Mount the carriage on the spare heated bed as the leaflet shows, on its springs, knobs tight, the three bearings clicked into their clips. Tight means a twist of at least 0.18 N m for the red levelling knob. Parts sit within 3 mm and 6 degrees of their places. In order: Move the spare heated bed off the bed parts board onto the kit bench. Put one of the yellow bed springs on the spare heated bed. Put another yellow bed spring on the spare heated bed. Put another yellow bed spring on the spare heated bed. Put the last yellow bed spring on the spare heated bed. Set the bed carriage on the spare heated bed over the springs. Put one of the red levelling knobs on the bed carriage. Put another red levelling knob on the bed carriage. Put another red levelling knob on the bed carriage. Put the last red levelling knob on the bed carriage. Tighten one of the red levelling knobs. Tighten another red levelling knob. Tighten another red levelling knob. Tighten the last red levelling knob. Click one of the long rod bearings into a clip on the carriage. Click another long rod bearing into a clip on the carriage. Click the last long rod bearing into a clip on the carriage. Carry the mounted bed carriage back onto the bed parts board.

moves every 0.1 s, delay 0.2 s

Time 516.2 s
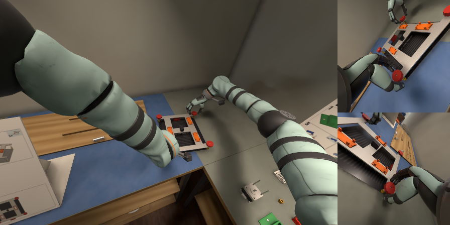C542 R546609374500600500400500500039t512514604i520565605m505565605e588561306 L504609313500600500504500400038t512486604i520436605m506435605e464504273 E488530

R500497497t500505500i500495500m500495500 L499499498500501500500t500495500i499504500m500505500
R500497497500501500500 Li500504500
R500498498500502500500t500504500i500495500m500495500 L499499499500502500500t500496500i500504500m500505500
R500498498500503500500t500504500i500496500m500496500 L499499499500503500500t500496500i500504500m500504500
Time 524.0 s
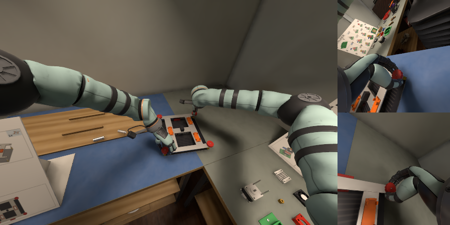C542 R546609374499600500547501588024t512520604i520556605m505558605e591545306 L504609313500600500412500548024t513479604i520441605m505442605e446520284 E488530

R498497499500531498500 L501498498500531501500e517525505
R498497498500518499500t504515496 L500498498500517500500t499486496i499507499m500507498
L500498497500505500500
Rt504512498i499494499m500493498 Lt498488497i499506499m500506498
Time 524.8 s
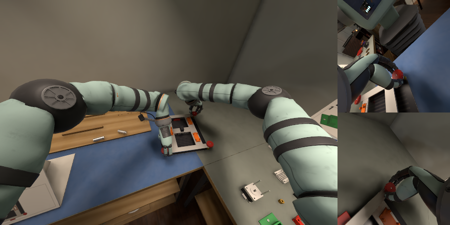C542 R546609373500600500591500541025t513520604i521557605m506558605e574543311 L504609313500600500460500592025t513479604i520441605m505442605e455532286 E488530

Lt498491498
Rm499495499
hold
hold
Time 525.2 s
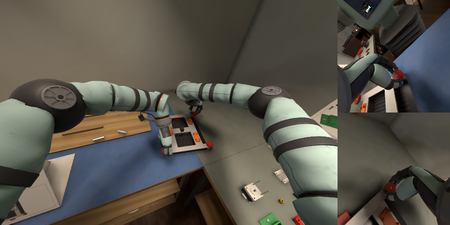C542 R546609373500600500591500541025t513520604i520557605m506558605e574543311 L504609313500600500460500592025t513479604i520441605m505442605e455531286 E488530

R499498499500499500500t501504499i499497499m500497499 L499498498500499500500t499495499i499502500m500503499
R499498499500494500500t500499500i500499500m501500500 L499498498500494500500t501500500i500501500m500501500
R500498498500475500500i500501500m501501500 L499498498500475500500t500501500i500499500m500499500
R500498498500456500500t500499500i500502500m500502500 L499498498501456500500t500502500i500498500m500498500
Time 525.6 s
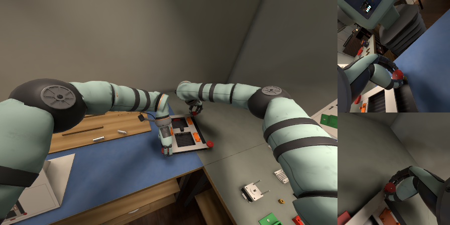C542 R546609374500600500590500543026t513520604i520557605m505558605e574543311 L504609313500600500459500591026t513480604i520441605m505442606e455531286 E488530

R500498498500448500500t500499500i500502500m500503500 L499498498501447500500t500502500i500497500m500498500
R500498498500446500500t500497500i500503500m500503500 L499497498500444499500t500503500i500497500m500497500
R500498498500446501500t500493500i500508500m500507500e537504483 L499498498500444499500t500507500i500493500m500493500
R501498499500446501500 L499498499500445499500i500495500
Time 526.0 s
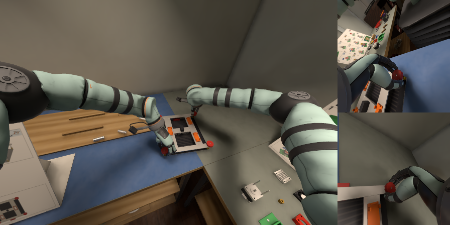C542 R546609373501600499546500589030t513518604i520560605m505561605e589544307 L504609313499600501412499547030t513482605i520439605m505440606e443525285 E488530

R501498499500447501500 L500498499500447499500
R501498499500450501500 L499498499500449499500
R501498500500451501500 L499499498501449500500
R500498500500451501500e498525501 L498499498501449500500
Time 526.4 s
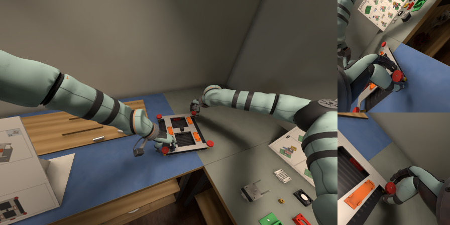C542 R546609373501600499468501595043t513512604i520567605m505567605e602546300 L504608313500600499405500468042t513488605i520434605m505433606e439512280 E488530

R500497500501455502500 L498499499501454501500
R500498499500462502500 L499499499501462501500e534491491
R499499499500474501500 L498499499501474501500
hold
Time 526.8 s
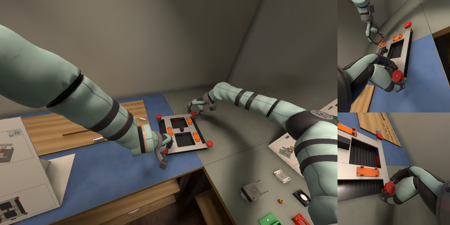C542 R546609374501600500415501552043t513512604i520567605m505567605e602554300 L504609313500600500450500414042t513488605i520434605m505433606e454504275 E488530

R498497499501498500500 L499498498500498500500e501502501
hold
R500498498500500500500
hold
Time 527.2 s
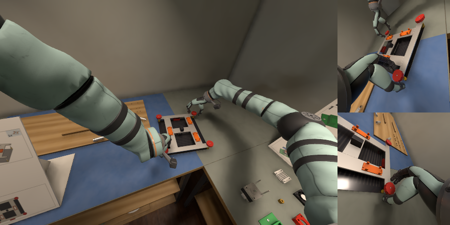C542 R546609374500600501407500538043t513512604i520567605m505567605e599557301 L504608313500600500464500407042t513488605i520434605m505433606e459502273 E488530

L499499499
hold
L499499499
L499499499
L499499499
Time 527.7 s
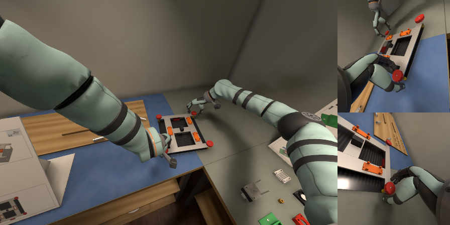C542 R546609374500600500407500538043t513512604i520567605m505567605e599557301 L504608313500600500464500407042t513488605i520434605m505433606e458503273 E488530

hold
L499499499
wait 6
R499498498500496500500t500503500i500497500m500497500 L500499498500498500500t500496500i500503500m500504499
R499498497500493500500t500509500i500491500m500491500 L500499497500496500500t500490500i500509500m500509499e500503502
Rt500512500i500488500m500488500 Lt500487500i500512500m500513500e495504504
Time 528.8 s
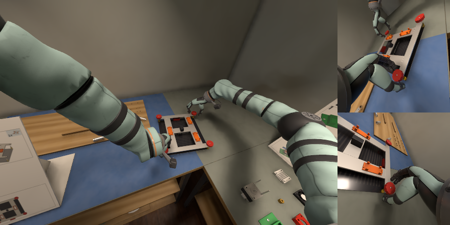C542 R546609374500600500407500538043t513512604i520567605m505567605e599557301 L503609313500600500464500407042t513488605i520434605m505433606e458503273 E488530

Rt499511500i500487500m500488500 L499498499t500488500i500512500m500512500
Rt500509500i500494500m500497500 Lt500498499i499501499m500501499
Rt500504499i499497499m500497498 Lt501487496i498505498m500505497
Rt502517495i498492497m499491496 Lt502475490i498510496m499510494
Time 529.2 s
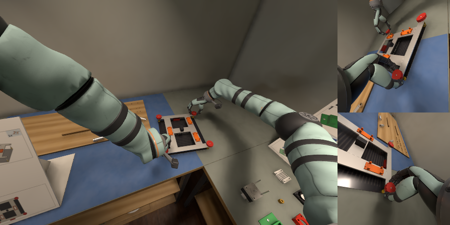C542 R546609373500600500405500532026t513520605i521557606m505558606e598558302 L504609312500600500467500405025t513480605i521442606m505441606e457504274 E488530

Rt503527489i497486495m499485493 L499498498501501500500t503472488i498514495m499514494
Rt503530487i498484494m499484493 L499498499t503471488i498516495m499516494
R499498499500502500500t503531487i498482494m500483493 L499498499500502500500i498517495
R499497499500510500500 L499498499500511500500
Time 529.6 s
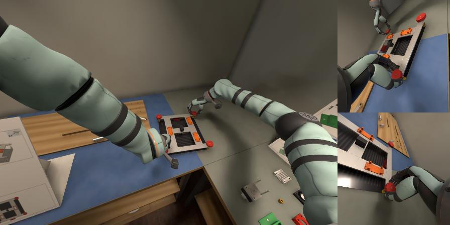C542 R546609373500600500405500532023t513521604i520556605m505558605e598558302 L504609312500600500467500406023t513477604i520442605m505441605e457504274 E488530

R499497498500519500500 L499498499500520500500
R499498498500522500500i496484494 L499498499500523500500
R499498498500522500500 L499498499500524500500
R499497498501523500500 L499498498500524499500
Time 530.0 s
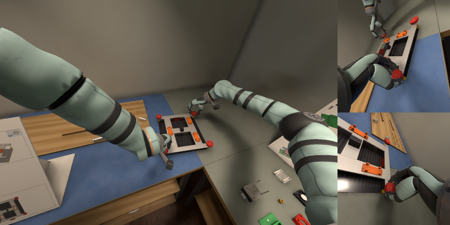C542 R546609373500600500411500546022t511521604i522555605m506557605e601556300 L504609312500600500452500412022t513477604i521443605m504442605e452505275 E488530

R500498498500523500500t507531487 L499498498500524499500
R500498499500523500500 L499498499500524500500
R499497499500522500500 L499499499500523500500
R499497498500517500500 L499498499500517500500
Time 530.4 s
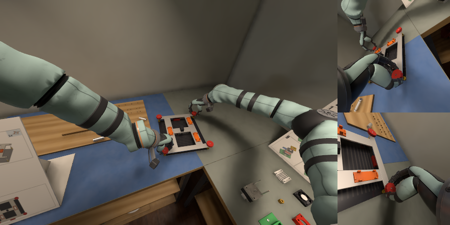C542 R546609373500600500432500573022t511521604i521555605m506557605e605551298 L504609312500600500424500435022t514477604i521443605m504442605e444508277 E488530

R499498498500511500500 L499498499500511500500t501471488
R500498498500509500500 L500498498500509500500
R500498498500509500500e495497504 L500498498500509500500
R499498499500509499500 L499498498500510500500
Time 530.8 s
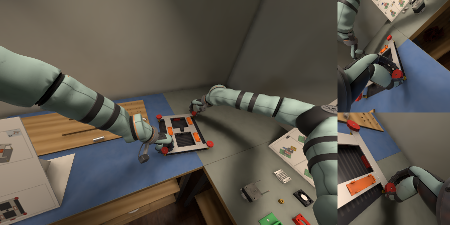C542 R546609373500600500453500588022t511521604i521555605m506557605e605548298 L504609313500600500409500458022t514477604i521443605m504443605e441510278 E488530

R499498499500509499500t508532486 L499498498500510499500
R499498499500509500500 L499498498500509499500
R500498499500509500500 L499498498500509500500
R500498498501509500500 L500498499500509500500t499471488
